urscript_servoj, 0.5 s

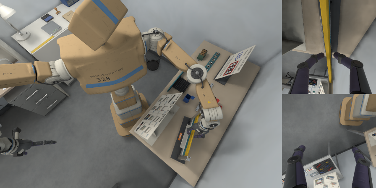R joints -15 133 7 106 -64 35 33, 317 -489 447, 0 0 -100, 0 100 0, 126, tips 0 -74 146, 0 74 147. L joints 86 26 -115 39 -56 27 -24, 545 341 227, 15 -22 -96, 72 69 -5, 24, tips 0 20 145, 0 -20 146. Torso joints 645. Base. Camera 543 27 1149, -40 10 -91, 36 93 -5
servoj([-0.2627, 2.3191, 0.1191, 1.8576, -1.1181, 0.6186, 0.5845]) # right
rq_move(0) # right
set_thumb([0.000, -0.074, 0.146]) # right
set_index([0.000, 0.074, 0.147]) # right
servoj([1.5006, 0.4551, -2.0043, 0.6736, -0.9772, 0.4781, -0.4181]) # left
rq_move(206) # left
set_thumb([0.000, 0.020, 0.145]) # left
set_index([0.000, -0.020, 0.146]) # left
set_torso([0.645])
set_base([0.000, 0.000, 0.0000])

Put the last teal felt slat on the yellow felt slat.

servoj([-0.2612, 2.3188, 0.1190, 1.8592, -1.1186, 0.6182, 0.5853]) # right
servoj([1.6445, 0.6208, -1.9166, 0.9678, -1.1196, 0.3661, -0.3882]) # left
rq_move(239) # left
set_thumb([0.000, 0.019, 0.146]) # left
set_index([0.000, -0.019, 0.146]) # left
set_base([0.000, 0.000, -0.0001])
